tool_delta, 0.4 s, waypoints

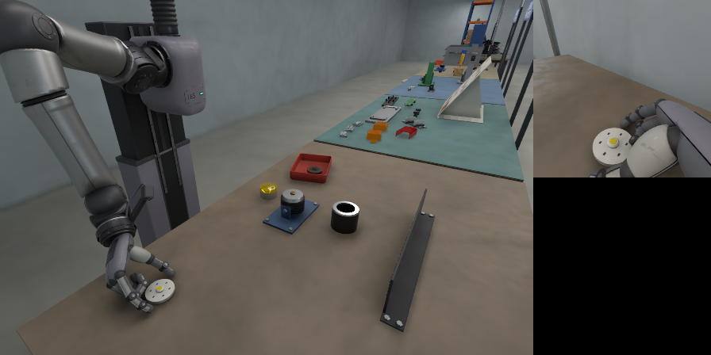R -195 385 338, 73 67 -13, -17 0 -98, 43, tips 13 1 105, 13 76 105, 5 36 62, -9 34 55. Base. Camera 396, -1 46 89, 100 2 0

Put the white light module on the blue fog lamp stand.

R500500500500500500490t500505500i500490500m500500499r500500500 B500500500
